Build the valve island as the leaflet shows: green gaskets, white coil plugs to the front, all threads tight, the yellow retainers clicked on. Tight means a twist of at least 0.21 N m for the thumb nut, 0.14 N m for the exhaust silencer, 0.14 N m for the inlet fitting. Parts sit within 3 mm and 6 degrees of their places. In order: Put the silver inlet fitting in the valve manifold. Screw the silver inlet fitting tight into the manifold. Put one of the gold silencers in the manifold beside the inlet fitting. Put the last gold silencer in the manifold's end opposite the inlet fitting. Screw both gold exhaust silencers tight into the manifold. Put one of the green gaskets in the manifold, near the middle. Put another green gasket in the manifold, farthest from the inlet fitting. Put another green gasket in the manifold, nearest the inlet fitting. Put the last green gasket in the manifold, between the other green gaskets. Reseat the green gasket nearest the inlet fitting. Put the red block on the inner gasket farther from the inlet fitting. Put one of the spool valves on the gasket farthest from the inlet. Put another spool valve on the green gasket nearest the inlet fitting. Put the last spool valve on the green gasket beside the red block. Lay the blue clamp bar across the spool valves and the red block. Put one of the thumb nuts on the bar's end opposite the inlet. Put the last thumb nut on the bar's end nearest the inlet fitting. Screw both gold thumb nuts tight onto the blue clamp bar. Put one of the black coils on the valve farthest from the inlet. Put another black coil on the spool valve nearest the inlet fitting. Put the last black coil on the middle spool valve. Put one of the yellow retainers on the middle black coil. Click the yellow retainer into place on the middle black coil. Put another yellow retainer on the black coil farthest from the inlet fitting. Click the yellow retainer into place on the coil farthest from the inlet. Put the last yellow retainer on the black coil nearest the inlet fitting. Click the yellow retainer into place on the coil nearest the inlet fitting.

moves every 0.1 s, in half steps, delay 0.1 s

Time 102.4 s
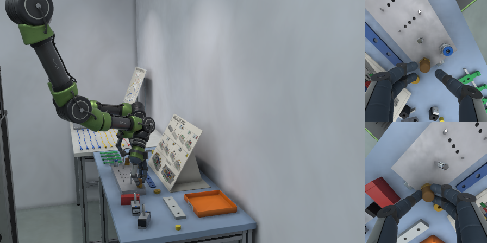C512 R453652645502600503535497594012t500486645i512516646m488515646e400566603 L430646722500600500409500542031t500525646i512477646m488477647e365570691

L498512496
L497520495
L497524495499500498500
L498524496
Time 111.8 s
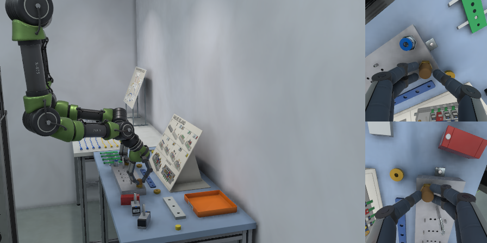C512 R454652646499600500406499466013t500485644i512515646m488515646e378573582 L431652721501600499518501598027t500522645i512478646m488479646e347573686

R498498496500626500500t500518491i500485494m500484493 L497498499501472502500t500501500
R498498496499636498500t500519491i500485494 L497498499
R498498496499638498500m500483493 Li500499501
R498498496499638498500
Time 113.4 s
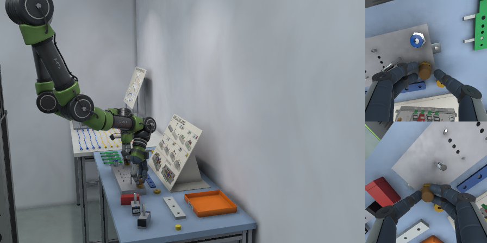C512 R453652645501600500535500594012t500486644i512515646m488514646e401565605 L430652722500600500500500600028t500523645i512478647m488478647e349573686

R502496499503450501500t500499500i500501500m500501500 Lt500493498i500507498m500506499
R502498499502408499500t500498500i500502500m500502500 Lt500498500i500502499m500502500
R502498499502376499500t500497500i500503500m500503500 L497498499500502500500t500494498i500507498m500505499
R499500498500366500500t500497500i500503500m500504500 L499498498500504500500t500482493i500515495m500514495
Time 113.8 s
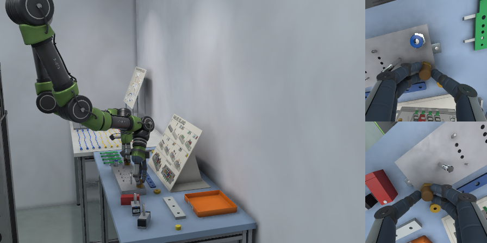C512 R454652645500600501501499600017t500483644i512518646m488516646e397567602 L430652722500600500501500600016t500517645i512483647m488484646e348573686

R499500498500364500500 L499498498500518500500t500472485i500524490m500522490
R499500498499364498500 L499498498502532499500t500470483i500525488m500523489
R500498500499362498500t500498500i500501500m500503500 L499498498502546499500
R498498501501362497500t500497501i500502500 L499496498502552499500t500472484
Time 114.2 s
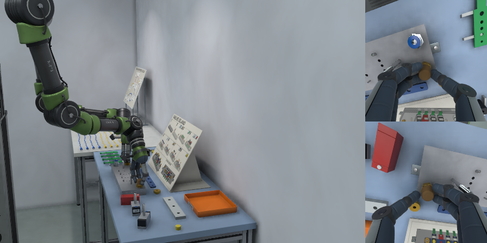C512 R455652645499600500428499570022t500480644i512520646m488519646e387571593 L430652722500600500513500599011t500514644i512485646m488487646e346573686

R498500501502362499500 L499496498500554500500
R497500499502366499500t500498501 L499496498500554500500
R497500499502376499500m500501500 L499496498501550497500
R496498502504388498500t500499500 L499496498501546497500
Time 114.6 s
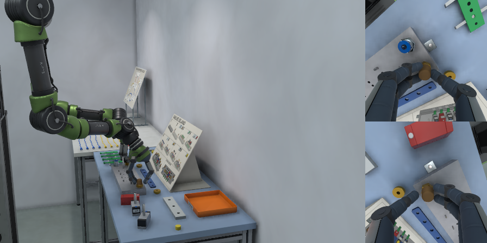C512 R454652645499600499400499495027t500478645i512522646m488521646e379573584 L431652721499600500544501590011t500514644i512485646m488487646e342573685

R498498501504408498500 L500496500501536497500
R501498502504442498500 L500496500502524499500
hold
hold
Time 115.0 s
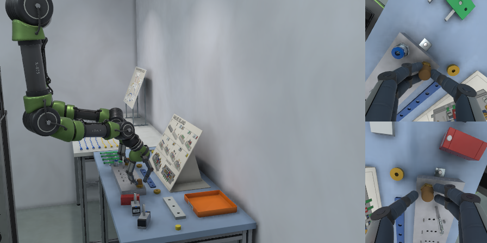C512 R454652646500600500415500447028t500477645i512522646m488522646e377573581 L431652721500600500561500579011t500514644i512485646m488487646e340573684

hold
hold
Rt500504500i500496500m500496500 L499496498500516500500
R497498499502502499500 L499496498500534500500
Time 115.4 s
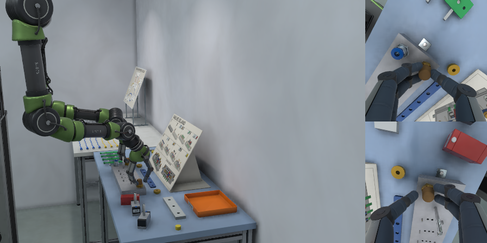C512 R454652646500600500416500446027t500478645i512521646m488521646e377573581 L431652721500600500563500578011t500514644i512485646m488487646e340573684

Rt500504500i500496500m500496500 L499496498500546500500
R497498499500502500500t500504500i500496500m500496500 L500496500501546497500
R497498499500502500500t500504500i500496500m500496500 L500496500501532497500
R497500499500508500500t500504500i500496500m500496500
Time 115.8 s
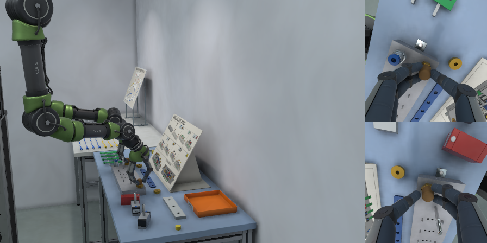C512 R454652646500600500415500447017t500483645i512517646m488517647e377573581 L431652721500600500581500559011t500514644i512485646m488487646e338573683

R497500499500536500500t500502499i500498499m500498499
R499500498500568500500t500510496i500493497m500493497
R499500498500596500500t500517492i500488495m500487495
R500500496500616500500t500518491i500487495m500487495
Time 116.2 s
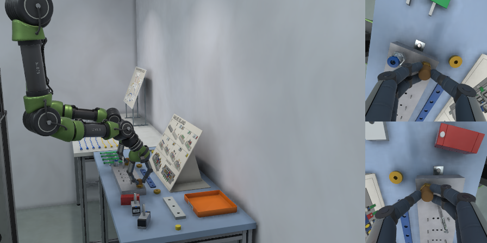C512 R454652646499600501403500477013t500485645i512515646m488515646e378573583 L431652721500600500582500557011t500514644i512485646m488487646e338573683

R498498496500628500500t500518491i500487495m500487495
R498498496499636498500i500487495
R496498497497638499500t500518491i500486494 L500496500
R496498497498638501500m500486494
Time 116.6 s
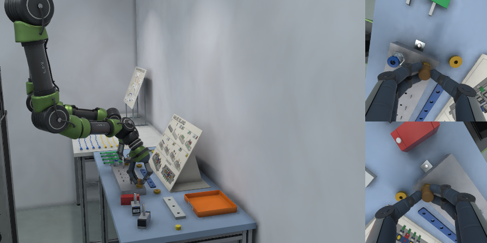C512 R454652645500600501415500553012t500486644i512515646m488514646e385572591 L431652721500600500582500557011t500514644i512485646m488487646e338573683

R496498497498638501500
R496498497499638503500
R495498498499638503500
R496498500499638503500t500519491i500485494
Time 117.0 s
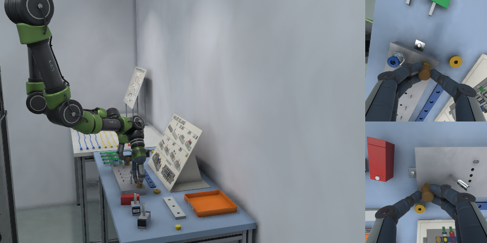C512 R454652645501600501482499598012t500486644i512514645m488514645e395568601 L431652721500600500582500557011t500514644i512485646m488487646e338573683

R496498500499618503500
R497496499499574503500
hold
hold
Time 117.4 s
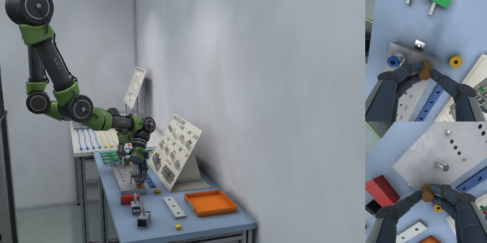C512 R453652645501600500534500594012t500486644i512515645m488514645e401566605 L431652721500600500582500557011t500514644i512485646m488487646e338573683

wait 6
L499498498500500500500
hold
hold
hold
hold
